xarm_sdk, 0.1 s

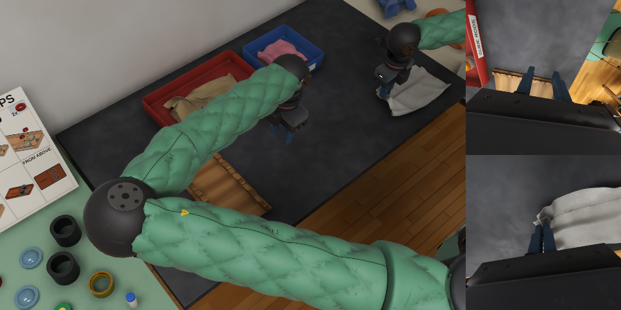R 604 -298 35, 0 -1 -100, -2 -100 1, 4. L 617 123 153, 0 0 -100, -100 0 0, 36. Base. Camera 106 683 1091, 46 -37 -81, -62 -78 0
right.set_servo_cartesian([604.3, -297.7, 35.1, 179.3, 0.0, -1.4])
right.set_gripper_position(33)
left.set_servo_cartesian([616.8, 123.2, 152.9, -179.9, -0.2, -89.7])
left.set_gripper_position(276)
base.move(0.0, 0.0, 0.0)

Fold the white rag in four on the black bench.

right.set_servo_cartesian([603.7, -304.0, 49.5, 180.1, 0.1, -0.9])
right.set_gripper_position(35)
left.set_servo_cartesian([616.6, 123.1, 152.7, -179.9, -0.2, -89.7])
